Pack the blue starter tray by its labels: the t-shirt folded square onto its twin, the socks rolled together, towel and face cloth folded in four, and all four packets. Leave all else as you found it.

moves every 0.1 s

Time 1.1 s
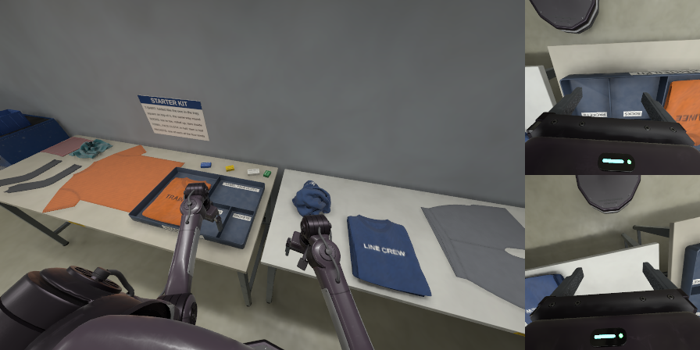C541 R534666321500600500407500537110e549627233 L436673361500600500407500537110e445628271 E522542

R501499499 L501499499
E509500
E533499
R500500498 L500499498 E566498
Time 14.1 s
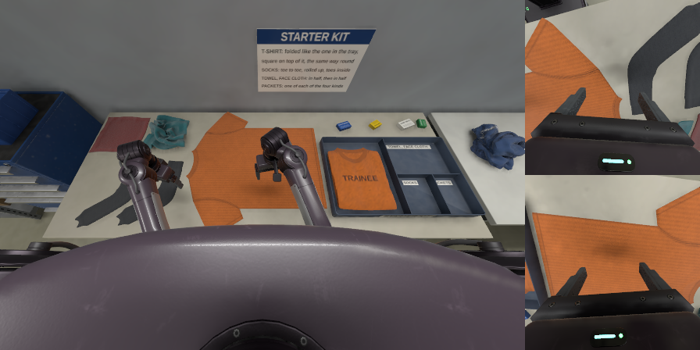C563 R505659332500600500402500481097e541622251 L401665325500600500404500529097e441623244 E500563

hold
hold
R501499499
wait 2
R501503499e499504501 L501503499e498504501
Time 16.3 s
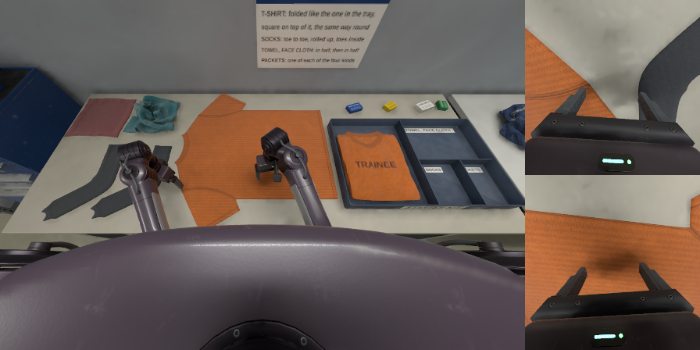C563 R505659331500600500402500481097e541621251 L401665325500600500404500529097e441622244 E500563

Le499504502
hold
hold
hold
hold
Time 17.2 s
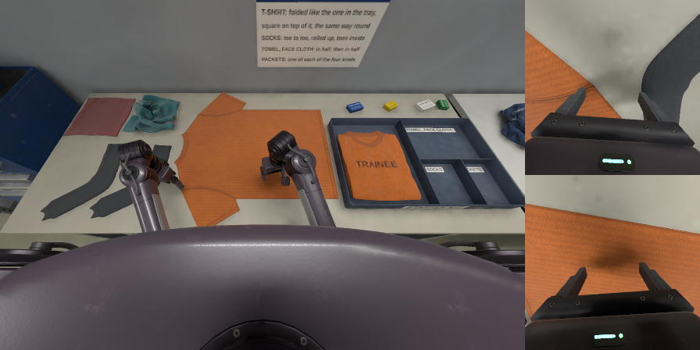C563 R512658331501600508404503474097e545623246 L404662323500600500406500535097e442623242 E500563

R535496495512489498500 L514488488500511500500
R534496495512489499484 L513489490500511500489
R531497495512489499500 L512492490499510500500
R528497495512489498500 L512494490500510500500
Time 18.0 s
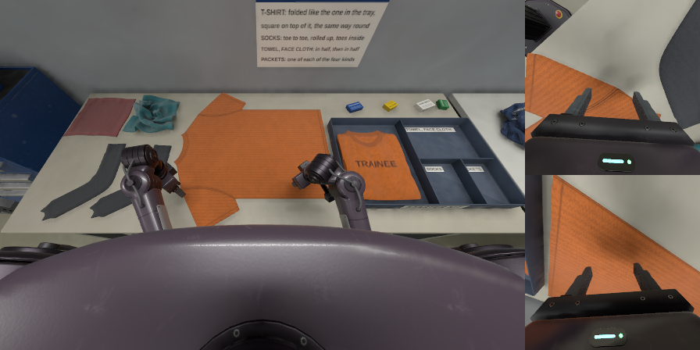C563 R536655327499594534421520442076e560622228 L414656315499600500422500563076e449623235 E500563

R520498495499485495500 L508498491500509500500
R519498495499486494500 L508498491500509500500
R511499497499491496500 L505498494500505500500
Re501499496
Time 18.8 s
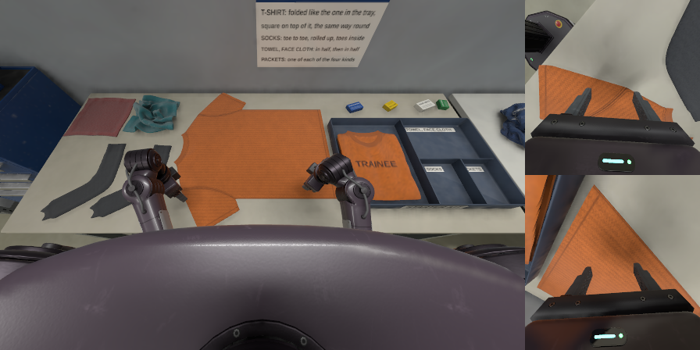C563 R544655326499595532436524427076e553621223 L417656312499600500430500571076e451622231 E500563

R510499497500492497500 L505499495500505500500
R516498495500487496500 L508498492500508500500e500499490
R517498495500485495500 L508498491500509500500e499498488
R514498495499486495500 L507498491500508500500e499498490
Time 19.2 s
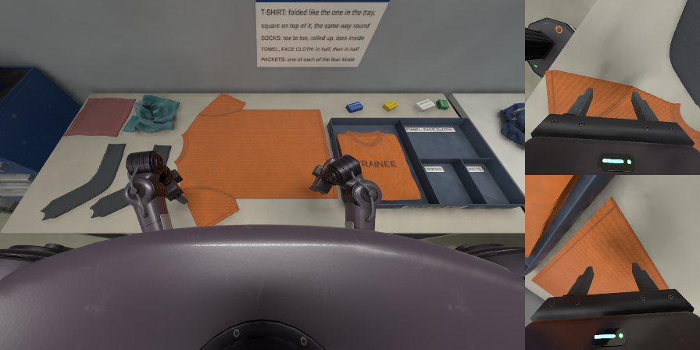C563 R549654325498595532450527417071e547621222 L419655309499600500437500578071e452621228 E500563

R508498497499492497500e494499499 L504499495500505500500e499499495
R503499499500498499500e506499493 Le499500499
R501500499e510499492
Re510500494
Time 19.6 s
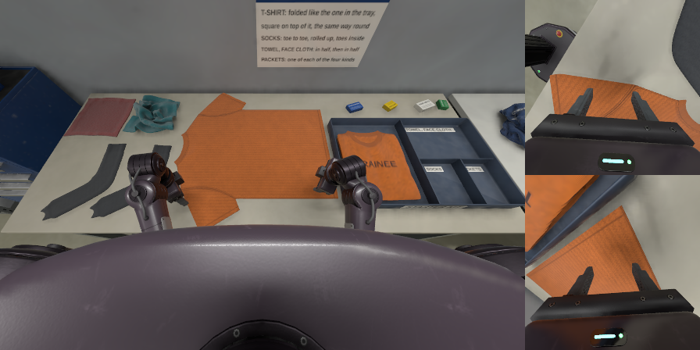C563 R551654324499595531457528414071e546620220 L420655308499600500441500581071e451621226 E500563

Re509500495
Re509499497
R501499499500498499495 L501499498500501500495
R507499497500493498500e497500499 L505499495500504500500
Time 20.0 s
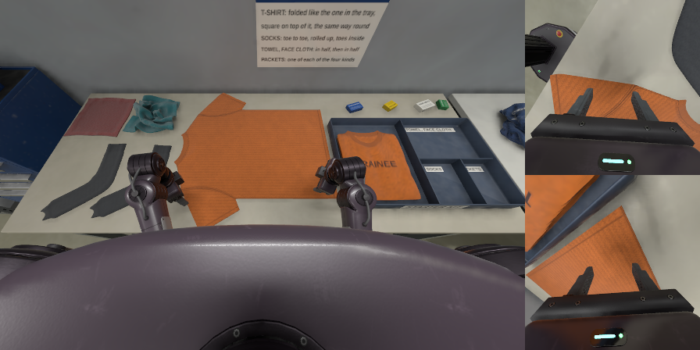C563 R551654324499595531458528413071e549620219 L420655308499600500441500581071e452621226 E500563

R513499496500487496500e489500500 L508499492500508500500e500498489
R514499495500484495500e485499502 L509498489500509500500e497497485
R512498495499486495500e489499503 L509499490500508500500e499497487
R507499497499492497500 L505499494500505500500e501498493
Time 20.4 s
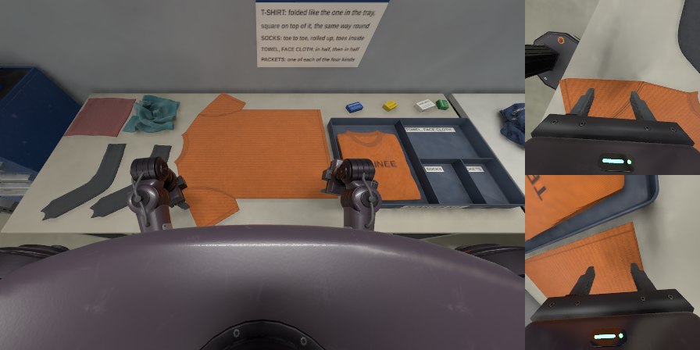C563 R557654323499595530478529407066e544619219 L424655304499600500451500587066e451620221 E500563

L502499498e501500499
R501500500500499499495e507501498 L501500499500500500495
R504499498500495498500e504500498 L504500496500503500500e498499494
R508499496500489496497e495499501 L508499490500507500497e495497487
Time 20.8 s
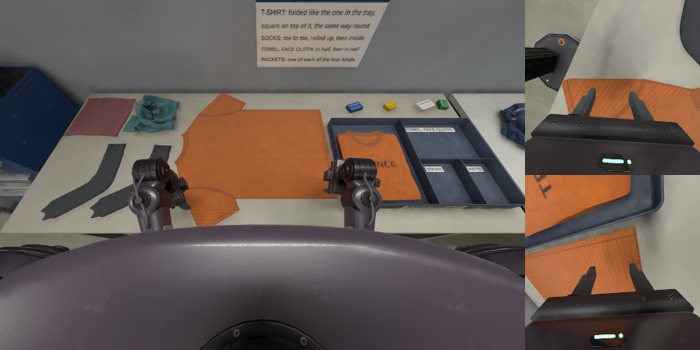C563 R558654322499596530485529406061e544620219 L425655303499600500454500589061e451620219 E500563

R509499495498487496500e491501506 L512499487500510499500e497495483
R509499495495489497495e495502511 L513500486501512499495e501494483
R508502496492494498500e501505516 L515502485500514500500e503492482
R508506497489498499495e507506520 L518503484500515500495
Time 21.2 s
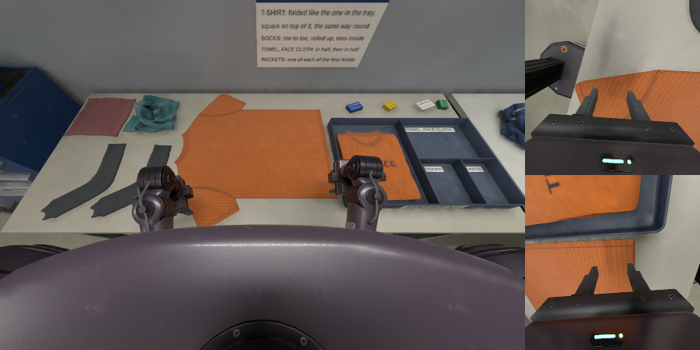C563 R562654321499597524500524403053e542620223 L430655299500600500468500595053e451617212 E500563

R508508497487500500500 L520505483500516500500
R506508496486500500497 L521507481500517500497
R504507496489500499500 L518506483500514500500
R503505497492500500500 L513504487500510500500
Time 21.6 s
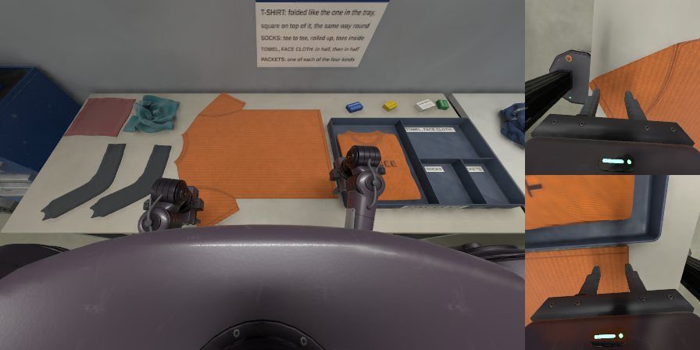C563 R565658320500600504501504400045e546622232 L439657291499600500494500600045e449612202 E500563

R501502498495500500500 L507502492500506499500
R500500499
L500500499
hold
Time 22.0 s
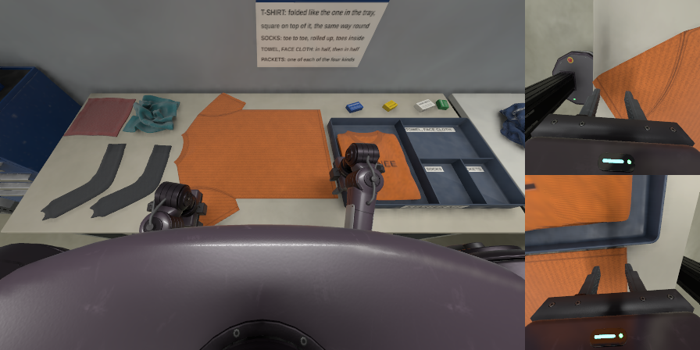C563 R565658320500600499501499400045e547623234 L441658289500600500500500600045e449611200 E500563

hold
hold
R499500500 L499500499
R498500500 L498500499
hold
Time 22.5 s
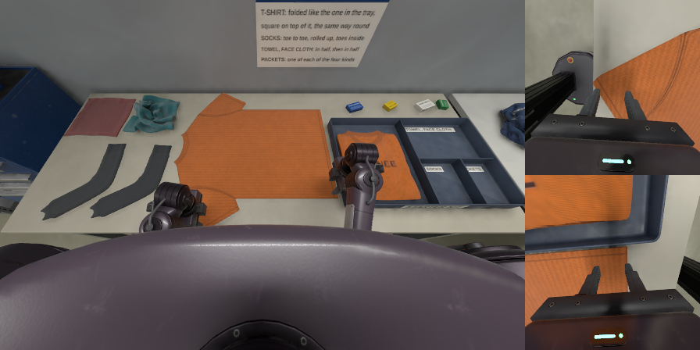C563 R565658320500600499501499400045e547623234 L441658289500600500499500600045e449611200 E500563

hold
R499508498 L498508498
R499516498 L497516497
R499519498 L496519496
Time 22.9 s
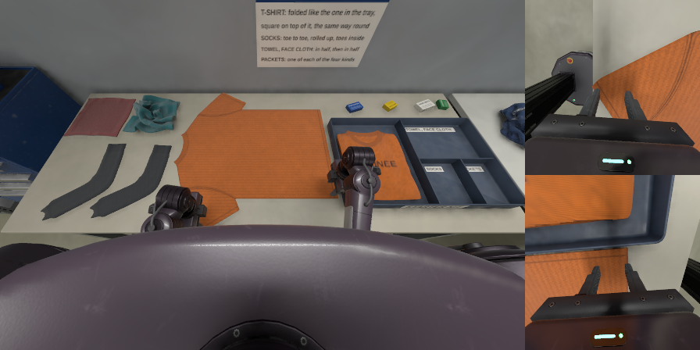C563 R564663320500600499501499400045e547623233 L440663288500600500499500600045e449610199 E500563

R499518499 L496517496
R499511499 L497511497
hold
hold
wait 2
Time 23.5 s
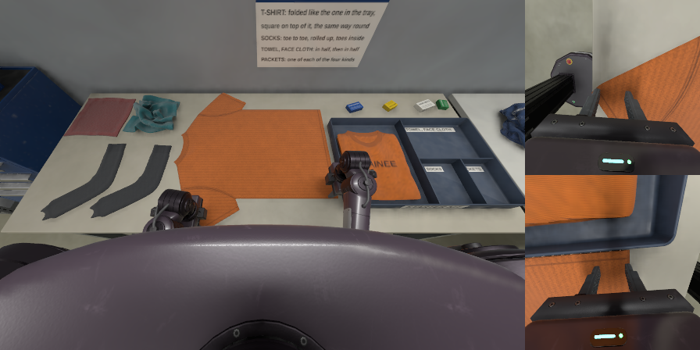C563 R564667319500600499501499400045e548623232 L439667287500600500499500600045e448610198 E500563

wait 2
R500498500
hold
R500499499
hold
R500500499
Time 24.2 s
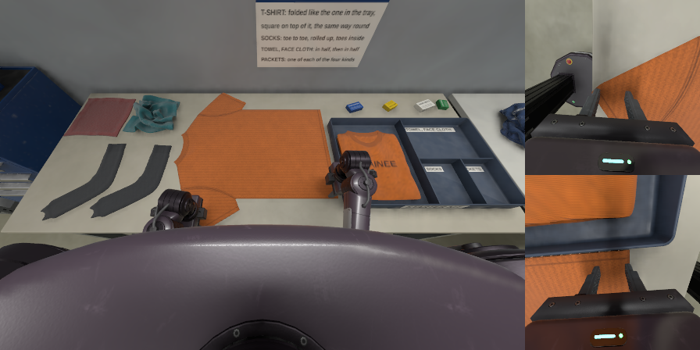C563 R564667319500600500501500400045e548623232 L439667287500600500499500600045e448610198 E500563

R500501499 L500501499
hold
R500501499 L500501499
R500502499 L500501499
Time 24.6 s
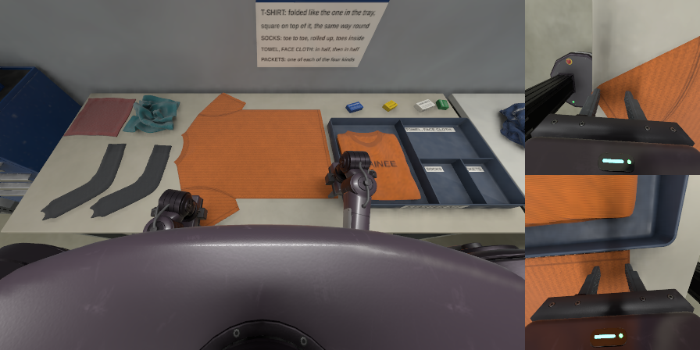C563 R564667319500600500501500400045e548623232 L439667287500600500499500600045e448610198 E500563

R500503499 L500501499
R500503499 L500501499
R500503499
R500502499 L500501500
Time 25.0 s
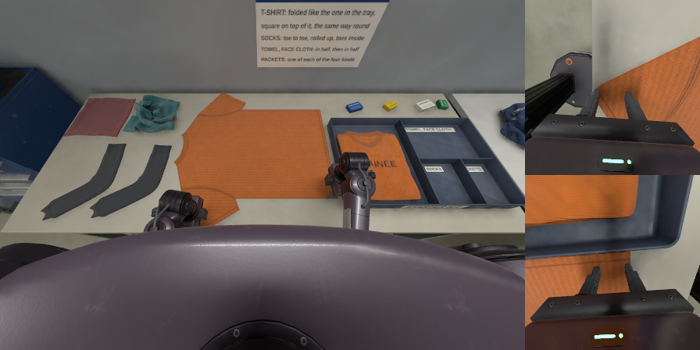C563 R564669319500600500501500400045e548623231 L439668287500600500499500600045e447610198 E500563

R500502499 L500501500
L500501499
R500502499 L500501499
L500501499
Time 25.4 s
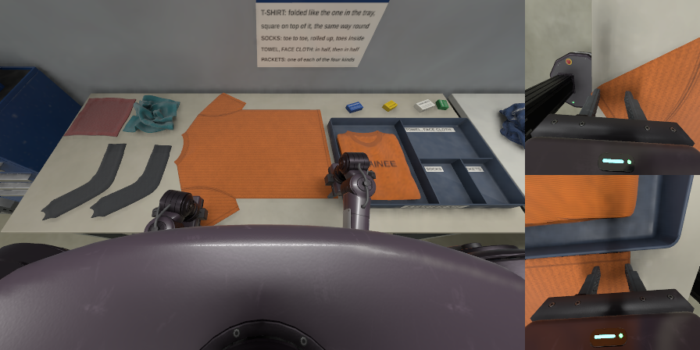C563 R564669320500600500501500400045e548623232 L439669288500600500499500600045e447610198 E500563

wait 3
L500501499
R500503499 L500502499
hold
R500502499
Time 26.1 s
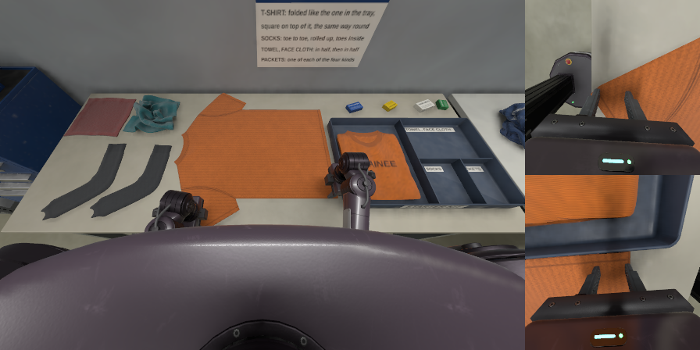C563 R564669320500600500501500400045e548623232 L439669288500600500499500600045e447610199 E500563

L500502500
hold
L500503499
R500502500499500500492 L500502499500500501492
R500503501 L500502501
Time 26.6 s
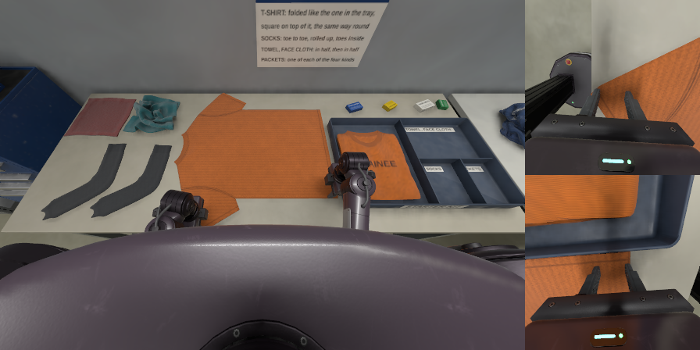C563 R564669320500600500501500400045e548623232 L439669288499600500499500600045e446610199 E500563

R500503502500500500490 L500503502500500500490
R500502502 L500503503
R500502503 L500502503500500500490
R500503503499500500490 L500502503500500500490
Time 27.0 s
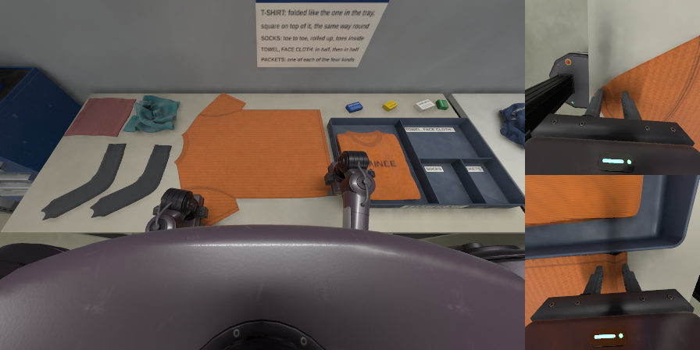C563 R564669321500600500501500400028e548623233 L439669289500600500500500600027e446611200 E500563

R500503503499500500490 L500502503500500500490
R500502502499500500493 L500502503500500500493
R500503502500500500490 L500502503500499500490
R500503502500500500493 L500503503
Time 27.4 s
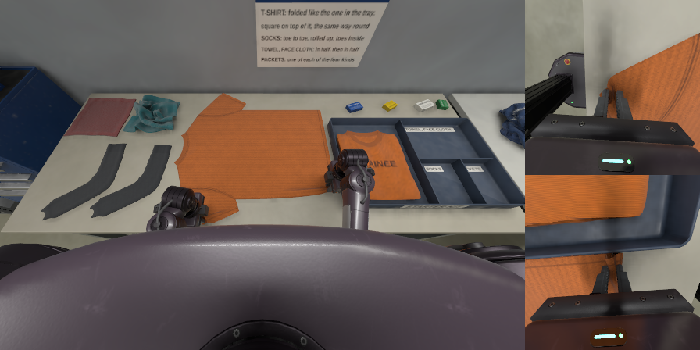C563 R564669323500600500501500400012e549623234 L439669291500600500499500600014e446612201 E500563

R499503502500500500493 L500503502500500500493
R499503503499500500494 L500502503501500500493
R500503503 L500502503
R500503502 L500502503500500500500
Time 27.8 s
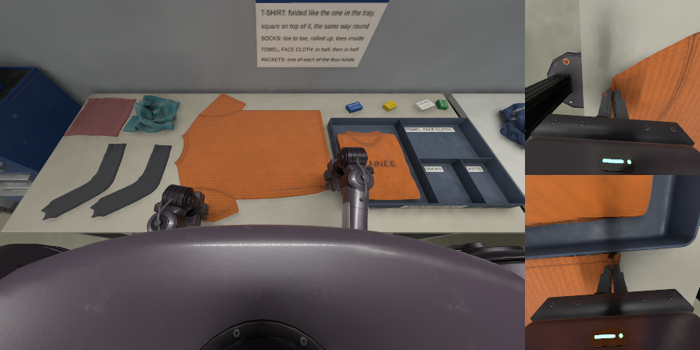C563 R564669324500600499502499400004e549623236 L439669292500600501499499600005e446613203 E500563

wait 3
L500503500
hold
hold
R500499501 L500495503
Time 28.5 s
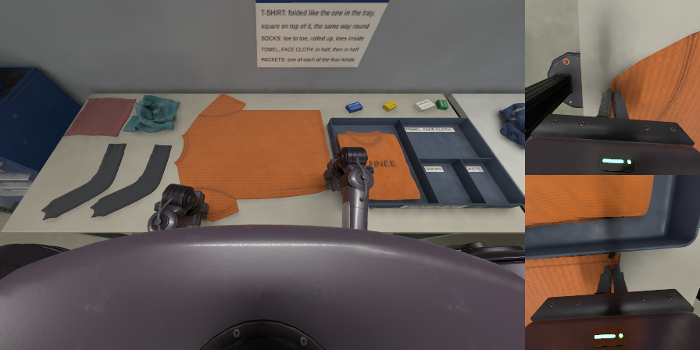C563 R564669324500600499502499400004e549623237 L439669292500600500499500600005e446613203 E500563

R500495502 L500488507
R499490504 L500480512
R499486505 L499476515
R500486505 L499481517
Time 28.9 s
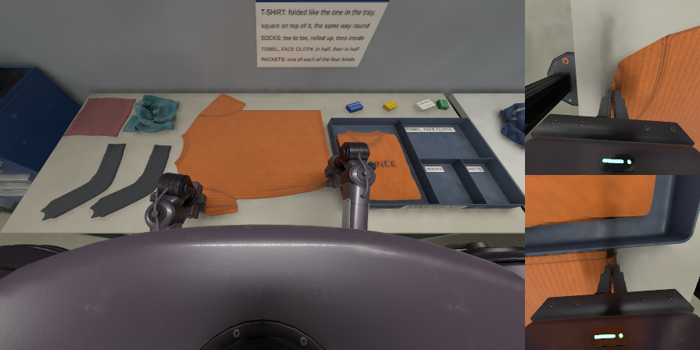C563 R564664326500600499502499400004e549623238 L439660298500600500499500600005e449616208 E500563

R500489506 L500490520
R500492507 L500497522
R500493507 L500500524
R500494507 L500502526
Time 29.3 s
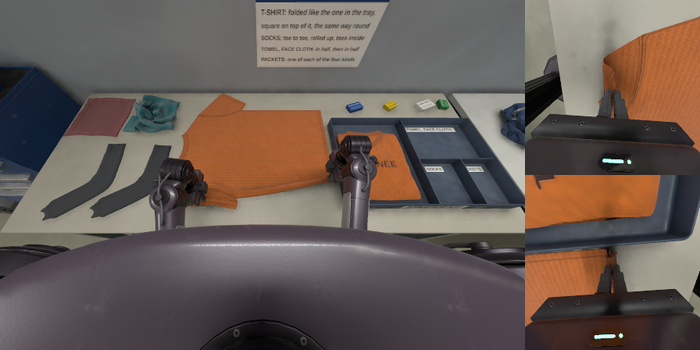C563 R564661329500600499501499400004e549623242 L439659307500600500499500600005e449620219 E500563

R500495507 L500504527
R500496508 L499506529
R500496508 L499508530
R500497507 L500508525
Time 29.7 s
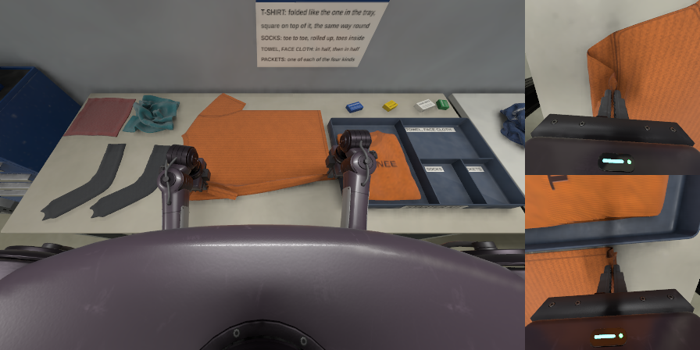C563 R564660332500600499502499400004e550623246 L439662320500600500499500600005e446623231 E500563

R500499505 L500507518
L500504509
R500499499501500500500
hold
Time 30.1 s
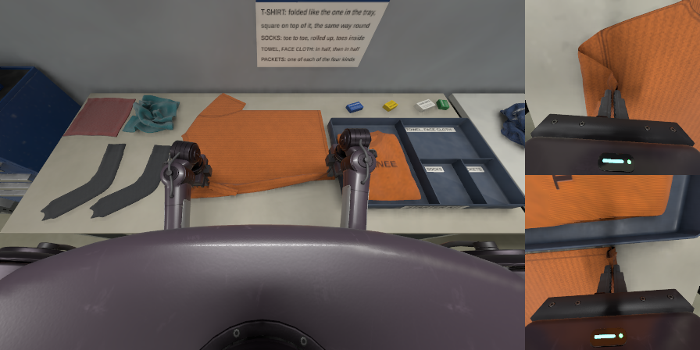C563 R564659334500600499502499400004e550623246 L439664325500600500499500600005e445623236 E500563

hold
hold
L500499500
L500497499
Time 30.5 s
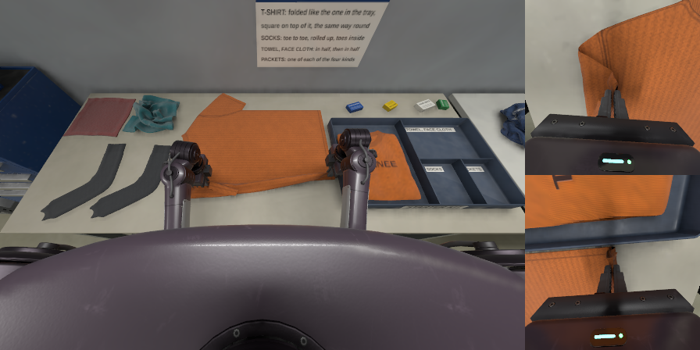C563 R564659334500600500502500400004e550623247 L439664325500600500499500600005e445623236 E500563

R500500499e501494500 L500494499e499494501
Re502490499 L500491499e498490501
Re502487499 L500488499e499487501
Re502486499 L500487499e500486501
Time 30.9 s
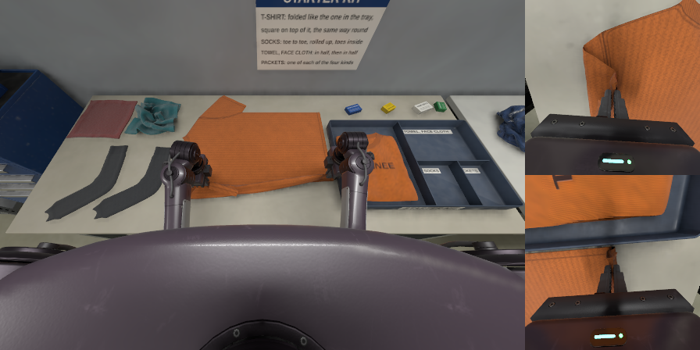C563 R564663334500600500502500400004e550623246 L439664325500600500499500600005e445623236 E500563

Re503484499 L500484499e500484502
Re503483499 L500482499e499483502
Re503481499 L500481499e499481502
R500500499e504480499 L500480499e500480502
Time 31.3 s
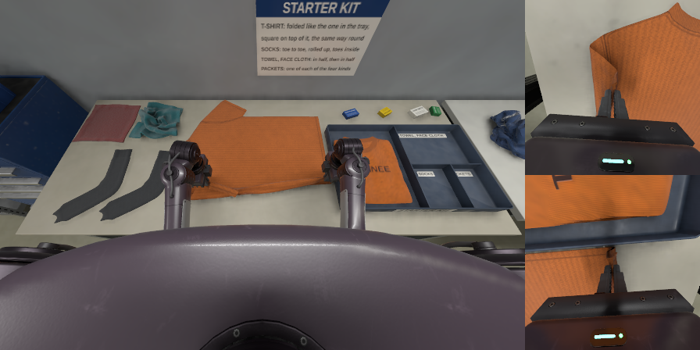C563 R564672334500600500502499400004e551624245 L439664325500600500499500600005e445624236 E500563

Re504480500 L500479499e500480502
Re503480500 L500478499e500480502
Re503480501 L499479499e500480502
Re503480501 L499479499e500480502
